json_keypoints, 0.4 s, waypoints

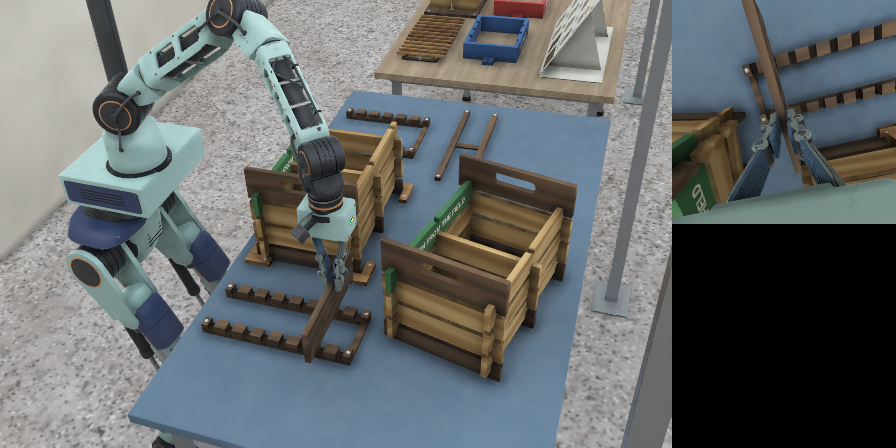R 568 -175 925, 1 -2 -100, -100 -2 -1, 11. Base. Camera 1044 -1219 1944, -32 72 -61, 93 35 -7
{"arm": {"points": [566.5, -173.5, 1045.1, 583.2, -175.1, 925.3, 552.1, -175.6, 925.0]}, "base": [0.0, 0.0, 0.000]}

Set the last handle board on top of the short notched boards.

{"arm": {"points": [555.6, -145.3, 1187.6, 567.0, -145.6, 1067.7, 547.1, -147.7, 1067.5]}}
